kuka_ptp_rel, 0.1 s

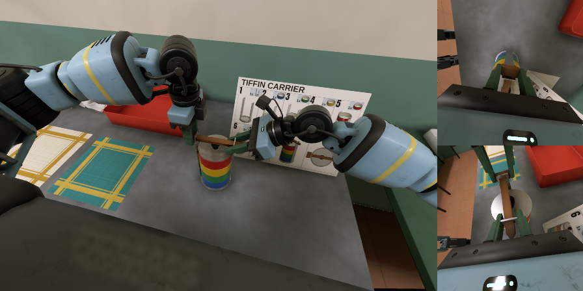R joints 92 29 -78 103 -83 45 -28, 466 59 199, 0 81 -58, 100 0 0, 28. L joints 108 40 -81 108 -90 98 -22, 464 173 213, 0 0 -100, 100 1 0, 35. Torso joints 453. Base. Head 14 50. Camera 161 19 564, 62 16 -77, 24 -97 0

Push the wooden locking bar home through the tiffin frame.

R: GRIP(18.0)
L: PTP_REL {A1 0.06, A2 -0.09, A3 -0.09, A4 0.17, A5 -0.06, A6 0.15, A7 0.44}
L: GRIP(54.8)
